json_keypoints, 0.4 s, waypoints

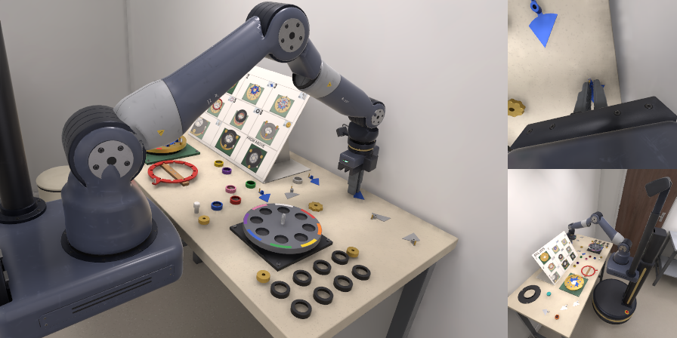R 688 -80 17, 13 1 -99, 99 4 13, 8. Base. Camera -108 -571 468, 59 68 -43, 78 -62 9
{"arm": {"points": [672.0, -80.5, 135.6, 673.9, -80.2, 14.8, 701.7, -79.0, 18.5]}, "base": [0.0, 0.0, 0.000]}

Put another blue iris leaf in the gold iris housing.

{"arm": {"points": [669.8, -77.5, 164.0, 676.2, -77.8, 43.7, 696.0, -76.8, 46.4]}, "base": [0.1, 0.0, 0.000]}
